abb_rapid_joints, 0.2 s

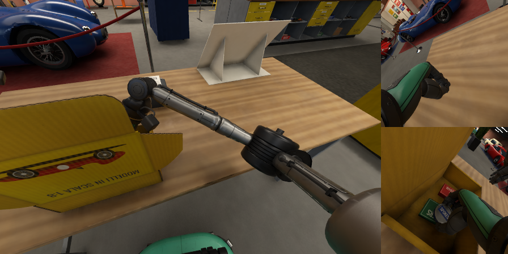R joints 71 7 -62 87 84 -85 -38, 410 133 811, -13 -5 -99, -34 94 0, 51, tips 15 13 124, 21 78 125, 4 78 125, -12 72 122, -27 74 109. L joints 65 91 -51 118 55 -76 75, 502 443 870, 2 -2 -100, -74 -67 0, 0, tips 13 -41 124, 22 -49 125, 4 -51 125, -12 -50 122, -28 -53 109. Torso joints 157. Base. Head -9 35. Camera 189 -13 1192, 64 -12 -76, -15 -99 4
T_ROB_R: MoveAbsJ [70.9,6.8,-61.6,86.9,83.9,-84.9,-37.9], vmax, fine, tool0;
T_ROB_R: g_MoveTo 50.5;
T_ROB_R: Set_thumb [14.6,12.6,124.2];
T_ROB_R: Set_index [21.0,77.8,125.3];
T_ROB_R: Set_middle [3.9,78.4,124.8];
T_ROB_R: Set_ring [-12.1,71.7,122.0];
T_ROB_R: Set_little [-27.1,74.2,109.3];
T_ROB_L: MoveAbsJ [65.1,90.7,-51.4,118.0,55.4,-76.1,74.6], vmax, fine, tool0;
T_ROB_L: g_MoveTo 0.0;
T_ROB_L: Set_thumb [13.3,-40.6,123.8];
T_ROB_L: Set_index [21.8,-48.9,125.1];
T_ROB_L: Set_middle [4.4,-50.7,124.8];
T_ROB_L: Set_ring [-12.0,-50.5,121.5];
T_ROB_L: Set_little [-27.7,-52.6,109.4];
Set_torso [157.0];
Set_base [0.0,0.0,0.0];
Set_head [-8.6,35.5];

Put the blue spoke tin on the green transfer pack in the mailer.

T_ROB_R: MoveAbsJ [70.9,6.8,-61.6,86.9,83.8,-84.9,-37.8], vmax, fine, tool0;
T_ROB_R: g_MoveTo 49.0;
T_ROB_R: Set_thumb [14.7,12.4,124.2];
T_ROB_R: Set_index [21.0,78.3,125.8];
T_ROB_R: Set_ring [-12.1,72.4,122.0];
T_ROB_R: Set_little [-27.6,74.9,109.3];
T_ROB_L: Set_thumb [14.2,-44.3,122.7];
T_ROB_L: Set_index [22.3,-50.0,125.1];
T_ROB_L: Set_middle [4.4,-50.9,124.3];
T_ROB_L: Set_ring [-12.0,-51.3,121.5];
T_ROB_L: Set_little [-27.6,-53.4,109.4];
Set_base [0.1,0.0,0.0];
